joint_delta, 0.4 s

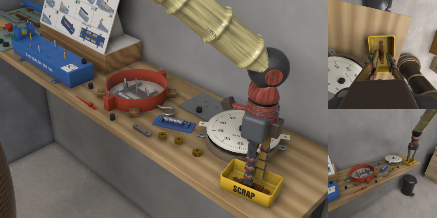R joints 51 49 24 57 0 50 36, 498 -578 51, 0 0 -100, -100 -4 0, 24. Torso joints 313. Camera -236 -845 723, 68 48 -55, 58 -82 0

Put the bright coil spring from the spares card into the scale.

R471445513545500498519500
